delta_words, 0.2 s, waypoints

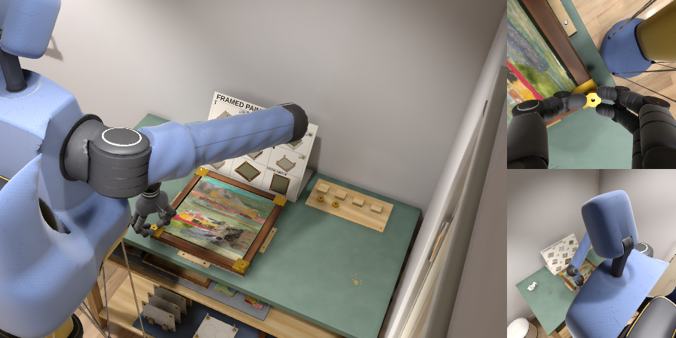R -264 1522 1256, 0 100 0, -86 0 -51, 14, tips 0 -19 158, 15 17 160, -15 18 161. Base. Camera 1571, 3 70 72, 100 -5 0

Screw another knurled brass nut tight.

R cw 25 close 14t500505497i500493497m500491496 B500500500
